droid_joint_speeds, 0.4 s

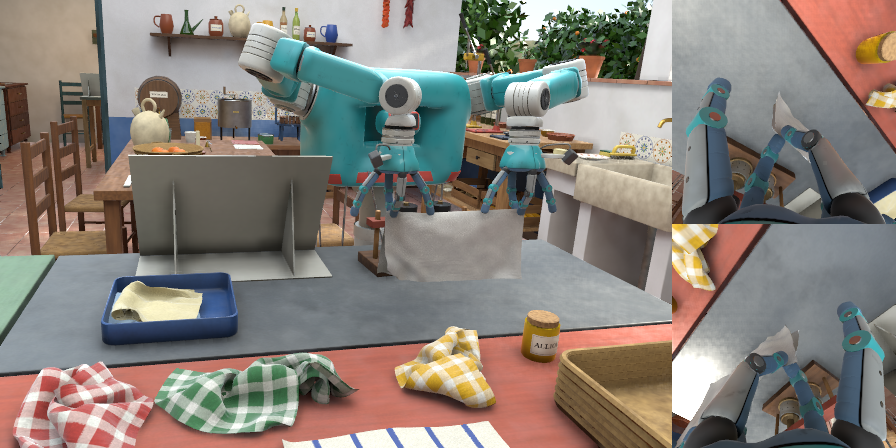R joints 99 49 -96 85 -74 75 57, 525 -192 193, 3 -1 -100, -100 8 -3, 0, tips 0 -3 123, 76 0 122, 0 7 123, -76 0 121. L joints 97 31 -87 71 -82 77 55, 551 73 195, 11 -2 -99, 99 -8 12, 0, tips 0 5 124, 75 0 122, 0 -8 124, -75 0 122. Torso joints 475. Base. Camera 1489 -644 452, -91 32 -26, 32 95 4

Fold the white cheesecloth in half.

[0.04, 0.17, 0.01, 0.46, 0.02, -0.02, 0.28, 1.00, 0.000, 0.000, -0.004, 0.000, 0.000, 0.000, 0.000, 0.000, 0.000, 0.000, 0.000, 0.000, 0.08, 0.16, -0.06, 0.44, 0.13, 0.02, 0.26, 1.00, 0.000, 0.000, 0.000, 0.000, 0.000, 0.000, 0.000, 0.000, 0.000, 0.000, 0.000, 0.000, -0.001, 0.000, 0.000, 0.000]
